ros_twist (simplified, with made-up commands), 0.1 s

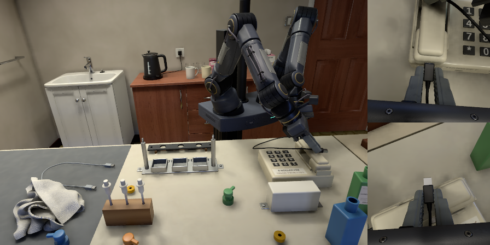R 612 -159 905, 46 47 -75, 72 -69 1, 14. L 505 -116 877, 53 -23 -82, -40 -92 0, 14. Base. Camera 1079 -795 1333, -85 33 -42, 38 92 -6

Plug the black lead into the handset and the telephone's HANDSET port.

right_twist: {linear: {x: 0.000, y: 0.000, z: 0.000}, angular: {x: 0.00, y: 0.00, z: 0.00}}
right_gripper: {position: 0.000}
left_twist: {linear: {x: 0.000, y: 0.000, z: 0.000}, angular: {x: 0.00, y: 0.00, z: 0.00}}
left_gripper: {position: 0.028}
cmd_vel: {linear: {x: 0.000, y: 0.000}, angular: {z: 0.00}}
